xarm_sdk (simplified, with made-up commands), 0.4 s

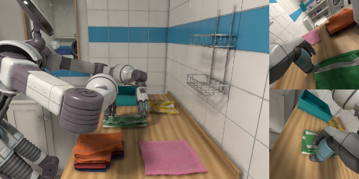R 505 -47 85, -3 -7 -100, 45 89 -8, 48, tips 22 24 153, 30 92 155, 6 92 154. L 704 -71 85, 0 -7 -100, -4 100 -7, 48, tips 21 -23 153, 30 -92 154, 6 -92 154. Base. Camera 414 -1132 543, 22 94 -26, 97 -22 1
right.set_servo_cartesian([504.9, -46.6, 85.3, -175.4, 0.2, 153.0])
right.set_gripper_position(342)
right.move_thumb(21.7, 23.9, 153.4)
right.move_index(29.6, 91.8, 154.7)
right.move_middle(5.9, 92.5, 153.9)
left.set_servo_cartesian([703.9, -70.5, 85.3, -175.9, 0.0, -177.8])
left.set_gripper_position(346)
left.move_thumb(21.4, -23.3, 153.1)
left.move_index(29.9, -91.8, 154.3)
left.move_middle(6.1, -92.5, 154.3)
base.move(0.0, 0.0, 0.0)

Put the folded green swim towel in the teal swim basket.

right.set_servo_cartesian([514.3, -18.4, 82.6, -178.1, 0.5, 154.4])
right.set_gripper_position(341)
right.move_thumb(21.7, 24.2, 153.3)
right.move_middle(5.9, 92.6, 153.8)
left.set_servo_cartesian([707.6, -40.0, 82.7, -178.2, -0.1, -178.3])
left.set_gripper_position(345)
left.move_thumb(21.1, -22.4, 153.2)
left.move_index(29.9, -91.9, 154.3)
left.move_middle(6.1, -92.2, 154.2)
base.move(-0.2, -0.1, 0.0)
